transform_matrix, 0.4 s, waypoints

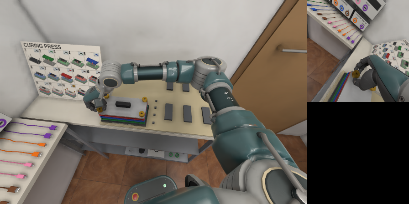R 487 122 110, 0 0 -100, 36 93 0, 19, tips 14 31 124, 24 66 125, 6 64 125, -10 40 57, -21 41 52. Base. Head -17 53. Camera 126 -24 570, 57 -17 -80, -29 -96 0
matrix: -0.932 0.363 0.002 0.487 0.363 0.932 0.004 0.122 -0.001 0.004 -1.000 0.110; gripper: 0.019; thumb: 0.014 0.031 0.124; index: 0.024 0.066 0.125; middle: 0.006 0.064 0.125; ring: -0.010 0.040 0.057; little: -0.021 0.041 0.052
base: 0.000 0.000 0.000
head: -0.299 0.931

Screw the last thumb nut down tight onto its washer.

matrix: -0.437 0.899 0.007 0.485 0.899 0.437 0.007 0.124 0.003 0.010 -1.000 0.111; gripper: 0.005; thumb: 0.018 0.037 0.123; index: 0.023 0.060 0.124; middle: 0.006 0.061 0.124; ring: -0.010 0.042 0.056; little: -0.021 0.042 0.051
base: 0.000 0.000 0.001
head: -0.297 0.931
